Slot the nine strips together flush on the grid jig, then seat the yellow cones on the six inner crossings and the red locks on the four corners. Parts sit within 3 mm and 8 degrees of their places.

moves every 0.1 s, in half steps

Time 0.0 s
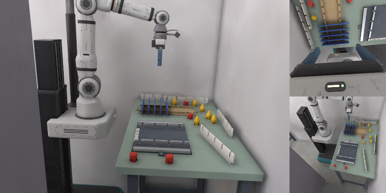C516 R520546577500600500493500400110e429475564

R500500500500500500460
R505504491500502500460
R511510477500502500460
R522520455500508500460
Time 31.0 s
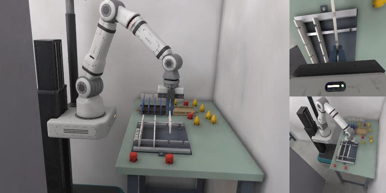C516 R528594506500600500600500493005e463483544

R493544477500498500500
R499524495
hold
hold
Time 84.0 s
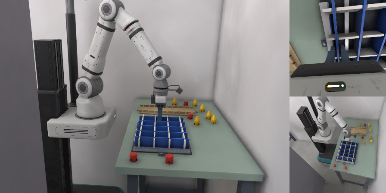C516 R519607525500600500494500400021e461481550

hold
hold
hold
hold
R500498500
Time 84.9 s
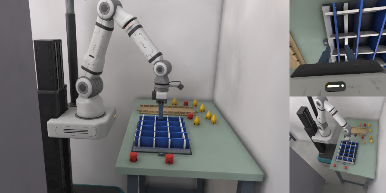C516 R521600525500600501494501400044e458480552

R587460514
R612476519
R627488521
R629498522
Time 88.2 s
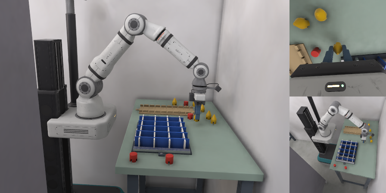C516 R565603532500600501491501400026e489497550

R452424456500518500500
R428434432500524500500
R411454418500528500500
R402472410500530500500
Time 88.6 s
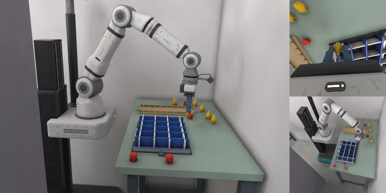C516 R550591517501600501474501404026e476488547

R399486408499530502500
R400494406499530502500
R400498406499530502500
R398502405499528502500
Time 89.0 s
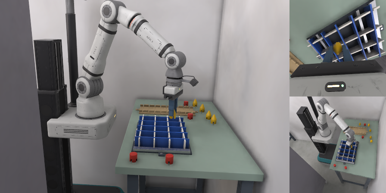C516 R529589498501600501453501412026e463484542

R404508411499524502500
R415516420499520502500
R436524439499512502500
R460532465
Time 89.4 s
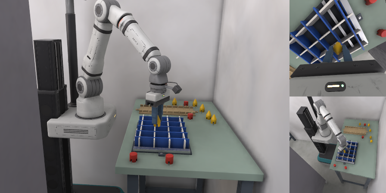C516 R514592484500600501443501418026e457483537

R484526484
R496514495
R498504499500502500500
hold
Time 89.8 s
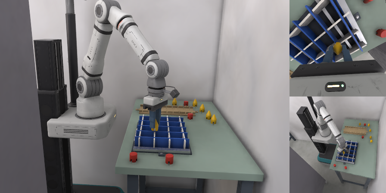C516 R511596482500600501442500418026e458484535

hold
R500504500498500499500
R500508500497502498500
R500514500
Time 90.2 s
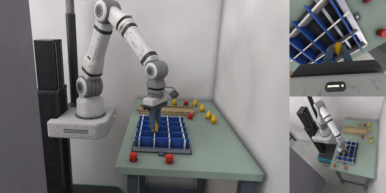C516 R511597482501600499442500419026e458484535

R500516500
R500518500
R499516502
hold
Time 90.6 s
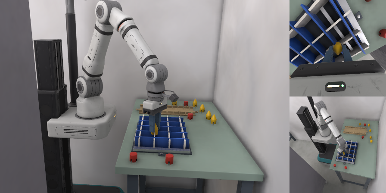C516 R511601482501600499442500419026e459485534

hold
R500500500
hold
R500500500500500500517
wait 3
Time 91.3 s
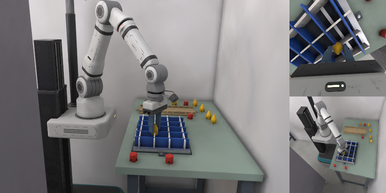C516 R511601482501600499442500419034e459485534

hold
hold
R500498500
R500482500
R502462501
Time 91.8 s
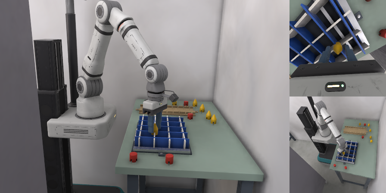C516 R511600482501600499442500419043e459484534

R509436505
R520422514
R543436530
R563460546
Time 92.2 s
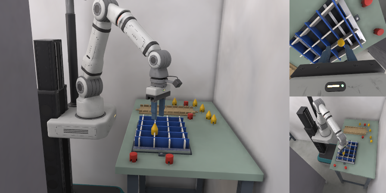C516 R516586485501600499442500419043e456482540

R586484562502500501500
R600494575
R609500580
R609500580
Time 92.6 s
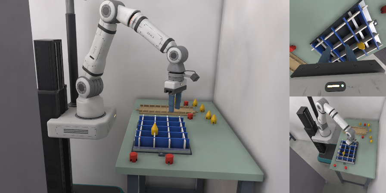C516 R535583500500600499442500419043e464484543

R609502580
R610502581
R609500583
R608500582
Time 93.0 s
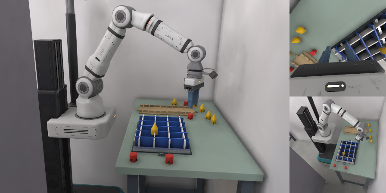C516 R558584517500600500442500419043e478490546

R609500580
R607502579
R596508570
R579520558
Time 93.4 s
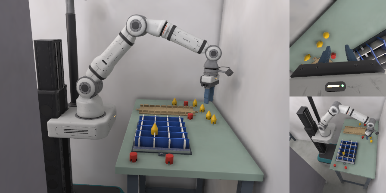C516 R580584533500600500442500419043e493499551

R556546540
R534568525503500499500
R514564513
R504544505
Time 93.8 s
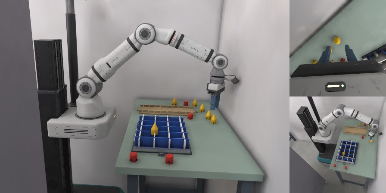C516 R588595540500600501442500419043e501507553

R500522500
hold
hold
hold
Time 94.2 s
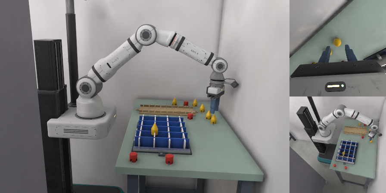C516 R588598540500600501442501419043e502508553

hold
hold
R502512501
R502528501498500499500
R503540499
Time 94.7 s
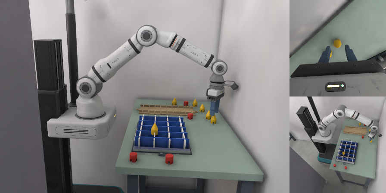C516 R589602540500600500442500419043e503509553

R500542500
R500538500
R500530500
R500516500
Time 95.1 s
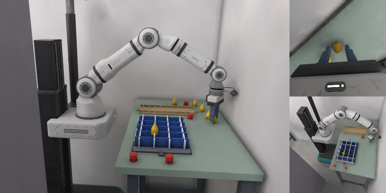C516 R589609540501600500442500419043e505512552

hold
R500500500
hold
R500500500502500501460
R500500500502500501460
R500500500500500500460
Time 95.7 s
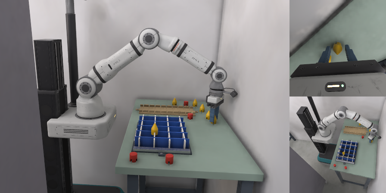C516 R589610540500600501442501419040e506512552

R500498500500500500460
hold
hold
R498496499
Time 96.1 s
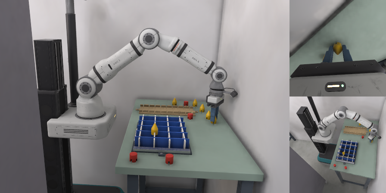C516 R589610540500600501442501419027e506512552

R498482499
R496464495
R484442484498496499500
R467428469498494499500
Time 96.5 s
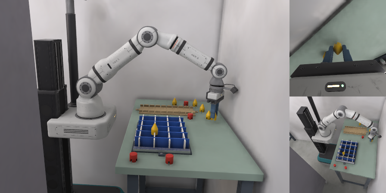C516 R588603538500600500442500418027e503509552

R443430448500490500500
R421444428502488501500
R408460416502488501500
R404474411500488500500
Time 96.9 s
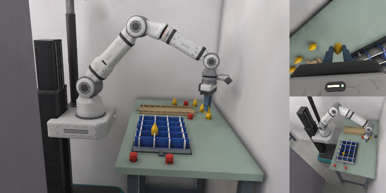C516 R573591524501600501449501414027e490498547

R402486410499486502500
R402494410499486502500
R402498410499488502500
R400500409499488502500
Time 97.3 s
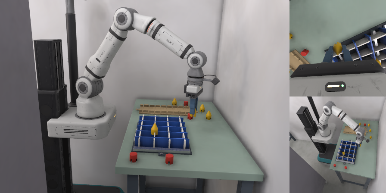C516 R553589506501600501457501410027e477491541

R400500409499486502500
R404502411498488499500
R412510421498492499500
R426522433499494502500
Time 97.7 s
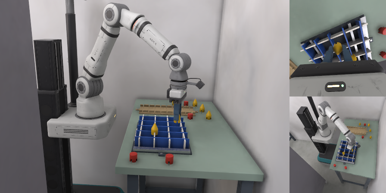C516 R535590489502600501464501407027e467487535

R454528457
R476528477
R491518492
hold
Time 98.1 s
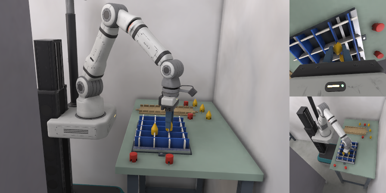C516 R526596481500600500466501406027e466488532

hold
R502500501
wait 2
R500502500
R500508500498502499500
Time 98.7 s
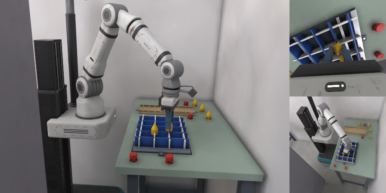C516 R526596481500600500466500406027e466488532

R500514500
R500516500
R500518500
R499516502
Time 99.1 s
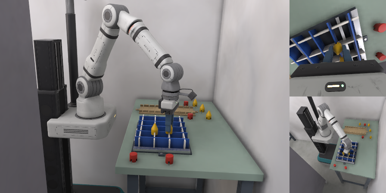C516 R526599481501600500466500406027e467489531

hold
R500502500
hold
hold
R500500500500500500517
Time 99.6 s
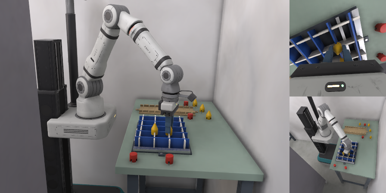C516 R526600481501600500465500406027e468489531

hold
hold
hold
hold
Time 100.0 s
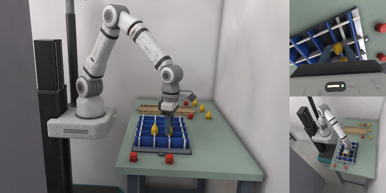C516 R526601481501600500465500406044e468489531

hold
R500490500
R500472500
R504450505
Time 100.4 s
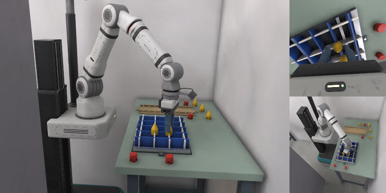C516 R526597481501600500465500406044e467489531

R509428512
R523428528
R540446547
R557472568
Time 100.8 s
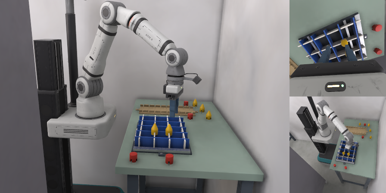C516 R532584488501600499465500406044e464485537

R572490586
R581498599
R585500603
R584500605503500499500
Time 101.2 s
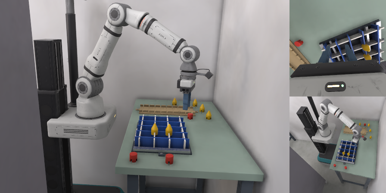C516 R547583506500600499466499406044e471487544

R584500602
R584500602
R585500603
R585500603
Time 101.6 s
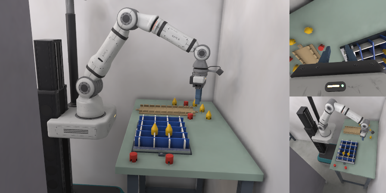C516 R566583531500600500465500406044e481491550

R585500603
R578506597
R567514583
R551532563
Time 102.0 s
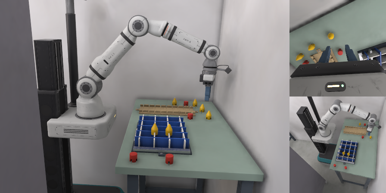C516 R582585550500600500465500406044e492498557

R534558541
R517568522
R507556509
R501532503
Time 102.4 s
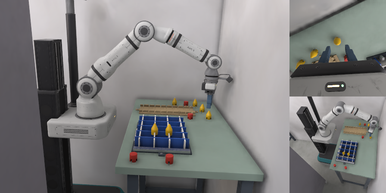C516 R585597554500600500465500406044e499504560

R500512500
R500502500
hold
hold
R503512499
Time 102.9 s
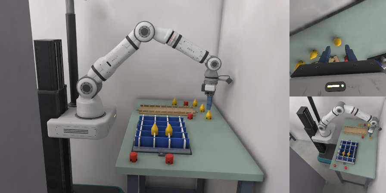C516 R585598554501600501466501406044e500505560

R504528500
R504540500
R502542501
R500538500
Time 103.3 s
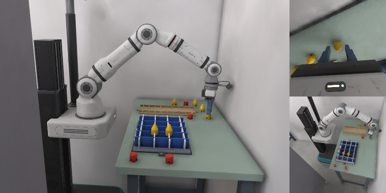C516 R586606554501600501465501406044e502507559

R500530500
R500518500
hold
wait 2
R500498500500500500460
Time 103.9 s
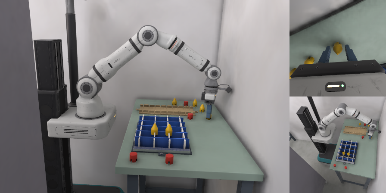C516 R586610554501600500465501406044e504509559

R500498500500500500460
R500498500500500500460
R498500499500500500461
hold
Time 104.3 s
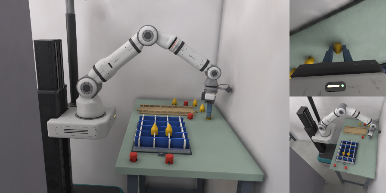C516 R586610554501600500466501406027e504509559

hold
R500492500
R500476500
R491454492500504500500
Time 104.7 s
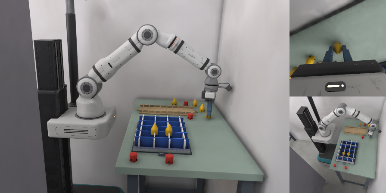C516 R586606554501600500465501406027e503508559

R476436481500510500500
R454432464500516500500
R431438448500522500500
R412452432499528502500
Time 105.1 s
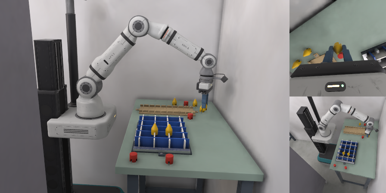C516 R575594546501600500453501412027e493499557

R405464426501530503500
R401478423501530503500
R399488422500530500500
R398494421500530500500
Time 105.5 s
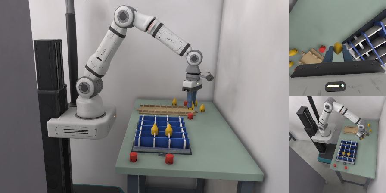C516 R554590529501600501435501424027e477488552

R399496422499530502500
R400498421499530502500
R400500421499530502500
R398500421499530502500
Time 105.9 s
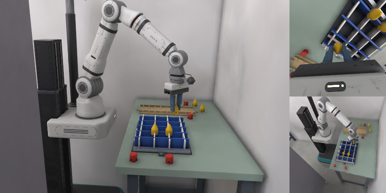C516 R533589513501600501420501440027e464483548

R399502422499528502500
R408508428499524502500
R421518437498516499500
R441526454
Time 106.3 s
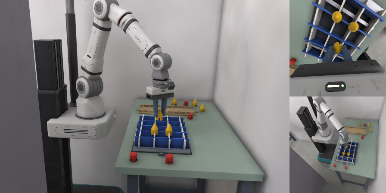C516 R515592499501600500412501453027e455480545

R465528473499502502500
R486524487
hold
R500502500
